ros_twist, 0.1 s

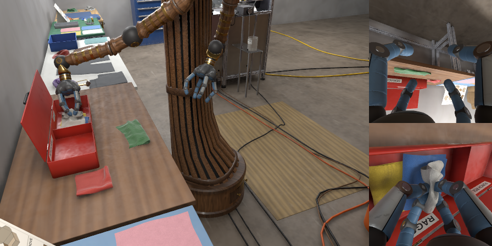R -504 -648 918, 44 -39 -81, -5 -91 41, 9, tips 0 -13 178, 17 2 180, 0 16 179, -12 -4 178. L 55 -262 959, -13 -58 -81, 81 41 -42, 99, tips 0 60 179, 59 0 179, 0 -59 179, -60 0 179. Base. Camera 654 -1505 1599, -42 75 -51, 88 47 -3

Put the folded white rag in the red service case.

right_twist: {linear: {x: -0.007, y: -0.002, z: 0.005}, angular: {x: 0.00, y: 0.00, z: 0.00}}
right_gripper: {position: 0.000}
right_thumb: {thumb_x: 0.000, thumb_y: 0.000, thumb_z: 0.000}
right_index: {index_x: 0.000, index_y: 0.000, index_z: 0.000}
right_middle: {middle_x: 0.000, middle_y: 0.000, middle_z: 0.000}
right_ring: {ring_x: 0.000, ring_y: 0.000, ring_z: 0.000}
left_twist: {linear: {x: 0.000, y: 0.000, z: 0.000}, angular: {x: 0.00, y: 0.00, z: 0.00}}
left_gripper: {position: 0.100}
left_thumb: {thumb_x: 0.000, thumb_y: 0.000, thumb_z: 0.000}
left_index: {index_x: 0.000, index_y: 0.000, index_z: 0.000}
left_middle: {middle_x: 0.000, middle_y: 0.000, middle_z: 0.000}
left_ring: {ring_x: 0.000, ring_y: 0.000, ring_z: 0.000}
cmd_vel: {linear: {x: 0.000, y: 0.000}, angular: {z: 0.00}}
